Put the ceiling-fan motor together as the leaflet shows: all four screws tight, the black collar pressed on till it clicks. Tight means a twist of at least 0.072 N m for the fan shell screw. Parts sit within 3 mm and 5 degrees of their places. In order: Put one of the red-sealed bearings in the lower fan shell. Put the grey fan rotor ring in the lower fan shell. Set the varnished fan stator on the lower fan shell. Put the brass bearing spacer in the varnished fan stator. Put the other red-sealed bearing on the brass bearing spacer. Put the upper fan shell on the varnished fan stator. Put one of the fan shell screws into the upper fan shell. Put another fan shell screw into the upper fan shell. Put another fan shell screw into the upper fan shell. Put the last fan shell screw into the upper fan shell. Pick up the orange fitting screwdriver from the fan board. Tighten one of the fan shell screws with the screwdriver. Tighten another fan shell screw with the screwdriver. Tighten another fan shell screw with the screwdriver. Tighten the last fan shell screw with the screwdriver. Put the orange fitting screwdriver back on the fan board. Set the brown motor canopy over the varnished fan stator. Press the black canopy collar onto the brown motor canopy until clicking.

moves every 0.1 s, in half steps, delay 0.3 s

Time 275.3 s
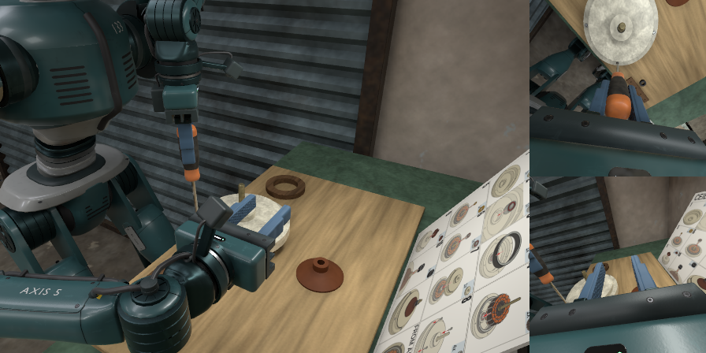C530 R501575360550500586586500450044e399576324 L467576396500600500482500402029e483488461

L504506500500620500500
L505506501500622500500e532538507
L505506501499622498500
L506506499499622498500
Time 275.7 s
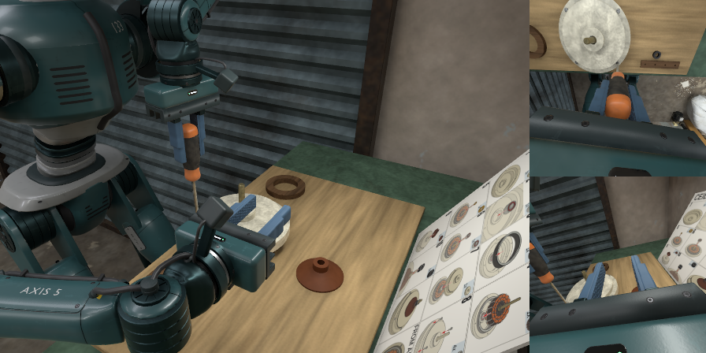C530 R501575359550500586586500450044e399575324 L467576396500600501414500449029e491495463

L506506499500622500500
L506506499500620500500e522532501
L506506499499620498500
L505506497499622498500
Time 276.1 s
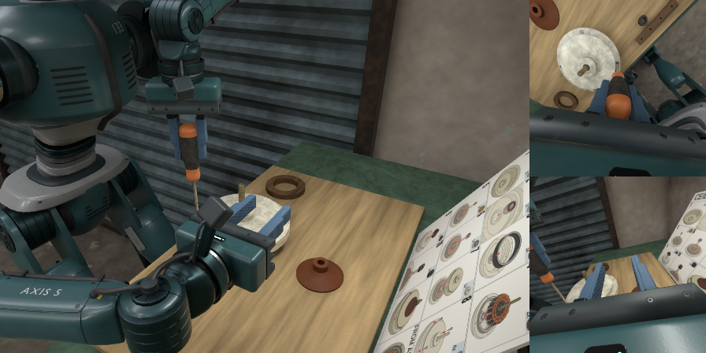C530 R501575360550500586586500450044e399576324 L467576396499600501403499523029e497503463

L505506497499622498500
L505506497499622498500e512528497
L505506497499622498500
L504506495499622498500
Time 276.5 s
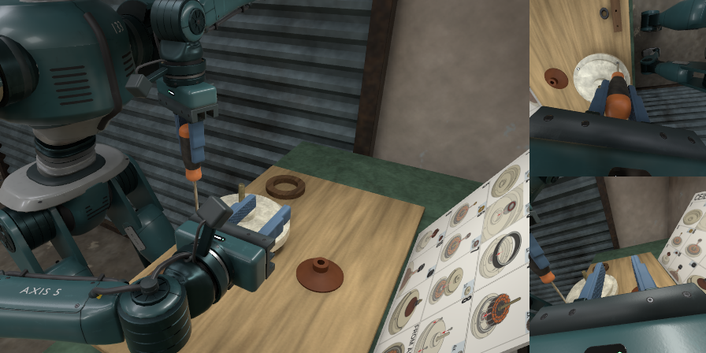C530 R501575359550500586586500450044e399576324 L468576396499600501465499593029e500510463

L502506496499622498500
L503506498499620498500
L503506498499622498500e508524498
L503506498499614498500
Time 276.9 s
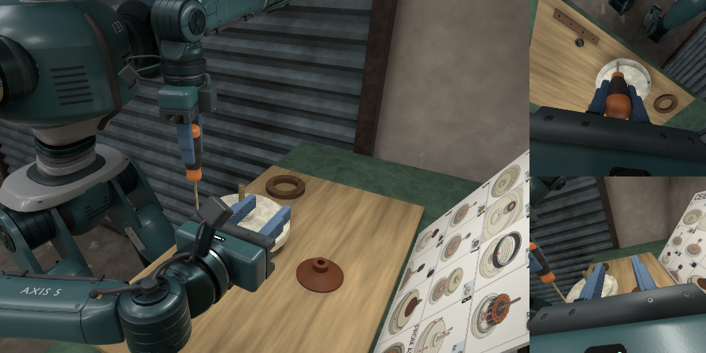C530 R501575360550500586586500450044e399576324 L468576395499600501538499592029e503516462

L503498498498574497500
L503492498498522497500
L503492498498458497500
L503494498498408497500e492474502
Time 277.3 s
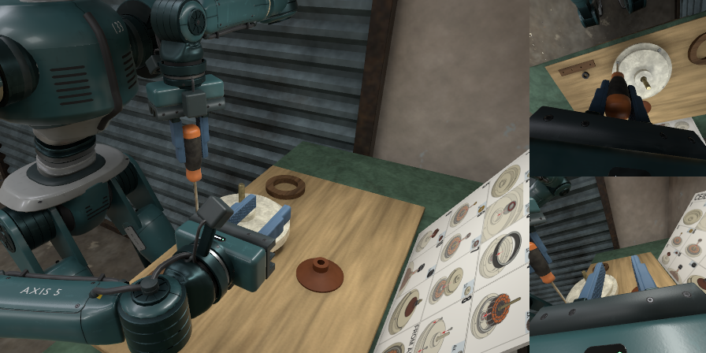C530 R501575359550500586586500450044e399575324 L467576395499600500595501533029e504520462

L501498502500386500500
L501500502498382501500e491472505
L501500502498380501500
L499500503498380501500
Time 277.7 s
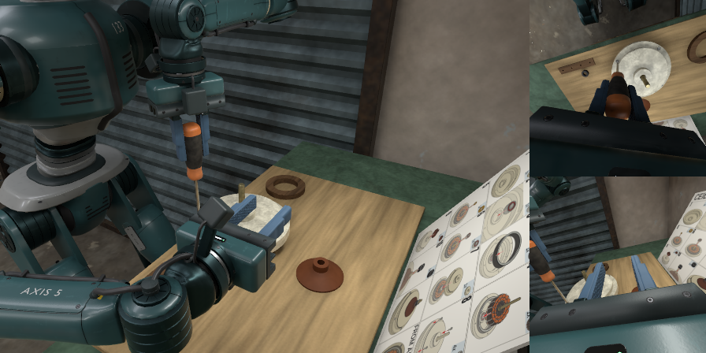C530 R501575359550500586586500450044e399575324 L468575395501600500573500568029e503516462

L499500503500380500500e488472503
L498498501500378500500
L498498501498378501500e484464505
L499500503498380501500
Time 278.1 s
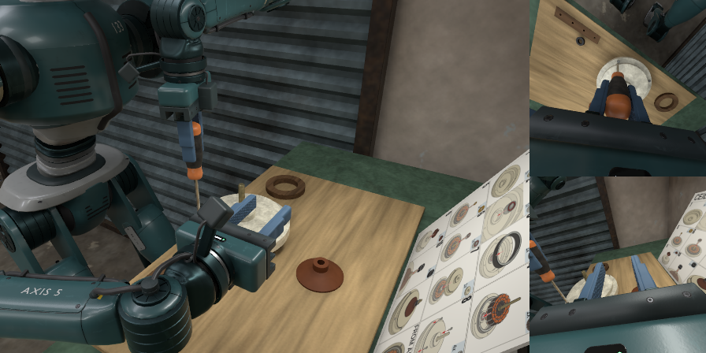C530 R501575359550500586586500450044e399576324 L468576396500600500497500600029e501511463

L499500503498382501500
L497500502498380501500e478464502
L497498499500380500500
L497498499500380500500
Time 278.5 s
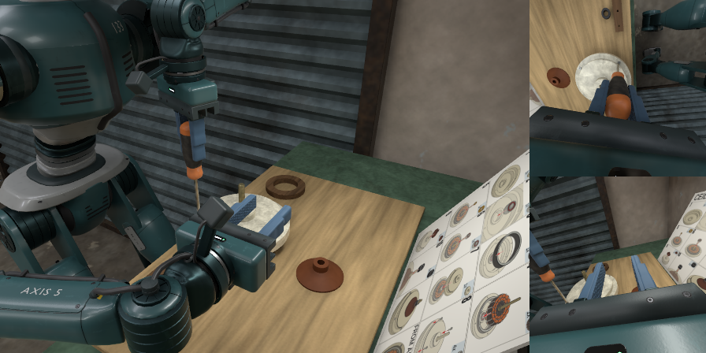C530 R501575359550500586586500450044e399575324 L468575396500600500415500553029e498504464

L497500499498380501500
L497500499498380501500e466460497
L497500499500380500500
L497498499500380500500
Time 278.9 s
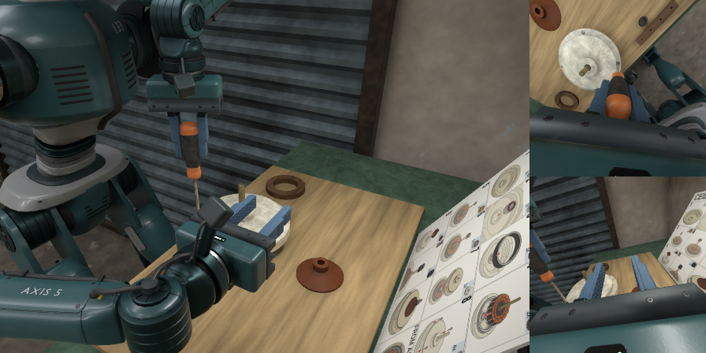C530 R501575359550500586586500450044e399575324 L467575396499600500405499470029e493497464

L497500499500380500500
L499500498500380500500
L499500498500382500500e449462489
L499498498500388500500
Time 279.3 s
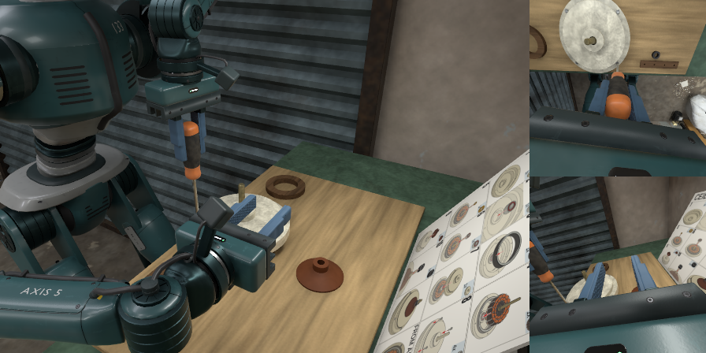C530 R501575359550500586586500450044e399575324 L467575396500600499452499412029e485488463

L500498500500428500500
L500500500500472500500
hold
L500500500
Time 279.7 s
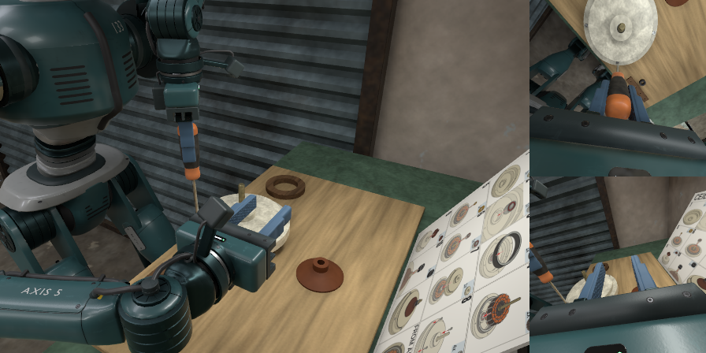C530 R501575359550500586586500450044e399575324 L467575395500600500533500406029e475482460

L500500500
L500506500
L500512500500508500500
L501512502500548500500
L501508502500592500500
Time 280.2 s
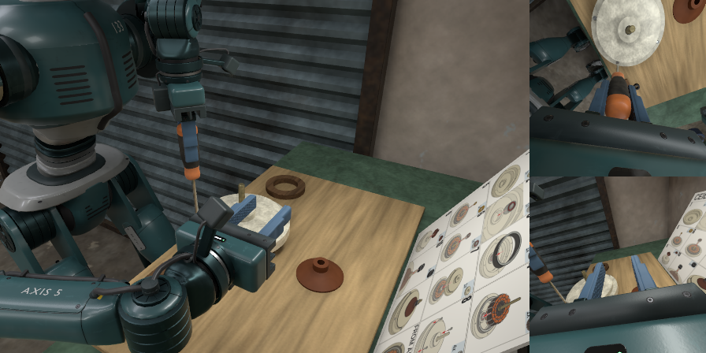C530 R501575359550500586586500450044e399575324 L467575395500600500535499406029e475482460

L503508501500616500500
L503506501500622500500
L503506501500622500500
L504506502500622500500
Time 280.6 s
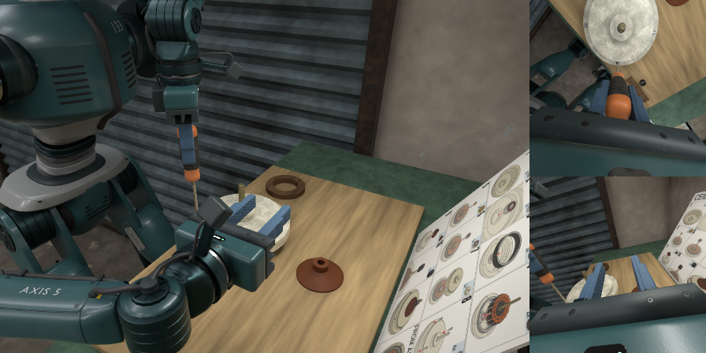C530 R501575360550500586586500450044e399575324 L467576396500600500482500402029e482487461

L505506501500622500500e536538506
L505506501500622500500
L504506500499622498500
L506506499499622498500
